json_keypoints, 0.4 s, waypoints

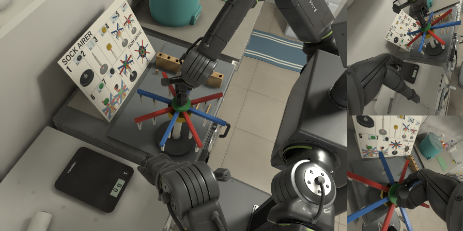R 415 21 266, -12 19 -97, 54 -81 -22, 30, tips 12 16 104, 20 58 106, 5 59 105, -8 35 48, -18 34 43. L 337 306 344, -6 5 -100, -82 57 8, 81, tips 13 10 103, 18 -89 104, 3 -90 105, -11 -90 102, -24 -88 86. Base. Camera 264 512 939, 18 -52 -83, -91 -42 7
{"right": {"points": [429.5, -1.7, 382.8, 401.5, 41.3, 271.5, 428.4, 0.7, 260.2], "thumb": [11.5, 16.0, 104.1], "index": [20.2, 58.4, 105.5], "middle": [4.8, 58.9, 105.1], "ring": [-8.3, 34.6, 47.9], "little": [-18.0, 34.1, 43.5]}, "left": {"points": [344.4, 299.6, 463.2, 295.6, 334.7, 347.8, 377.8, 277.3, 339.4], "thumb": [12.6, 10.4, 103.3], "index": [17.7, -89.1, 104.2], "middle": [3.3, -89.6, 105.2], "ring": [-10.5, -90.1, 102.1], "little": [-23.7, -87.9, 85.7]}, "base": [0.0, 0.0, 0.000]}

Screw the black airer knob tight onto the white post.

{"right": {"points": [411.6, -5.5, 383.1, 414.8, 38.8, 270.2, 412.4, 4.3, 262.2], "thumb": [13.8, 26.8, 102.3], "index": [19.0, 50.3, 103.7], "middle": [4.7, 53.0, 103.2], "ring": [-8.4, 34.7, 47.7], "little": [-17.7, 34.2, 43.5]}, "left": {"points": [344.7, 299.3, 463.1, 295.8, 334.4, 347.7, 378.0, 277.0, 339.3]}, "base": [0.0, 0.1, 0.000]}
